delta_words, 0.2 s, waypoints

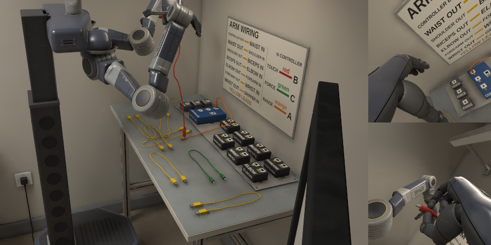R -66 276 1505, -18 64 75, -8 -77 64, 2, tips 19 33 107, 19 55 109, 7 45 62, -10 43 55, -22 42 50. L 33 423 1864, 0 100 0, -93 0 -37, 96, tips 15 12 123, 21 -106 124, 4 -106 125, -13 -107 122, -28 -104 102. Base. Camera 1637, 1 43 90, 100 -3 0

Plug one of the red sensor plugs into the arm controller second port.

R away 1 tipaway 0 close 1t499508496i502489492m500500500r500499501l501499501 L away 1 tipaway 0 B500500500
